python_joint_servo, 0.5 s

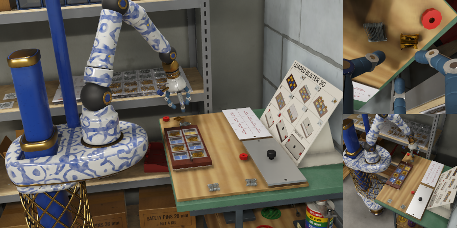R joints -52 21 -14 122 8 25 -62, 396 270 84, 18 11 -98, -8 99 10, 50, tips 0 -33 147, 29 17 147, -29 16 147. Torso joints 543. Base. Camera 195 -1430 766, 8 92 -39, 99 -12 -6
arm.servo_j([-0.911, 0.371, -0.251, 2.133, 0.147, 0.434, -1.085])
arm.gripper.move(0.050)
arm.move_thumb(0.000, -0.033, 0.147)
arm.move_index(0.029, 0.017, 0.147)
arm.move_middle(-0.029, 0.016, 0.147)
torso.move(0.543)
base.move(0.000, 0.000, 0.000)

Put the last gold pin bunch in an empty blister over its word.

arm.servo_j([-0.909, 0.460, -0.209, 2.121, 0.174, 0.342, -1.077])
arm.move_index(0.028, 0.016, 0.146)
arm.move_middle(-0.028, 0.016, 0.146)
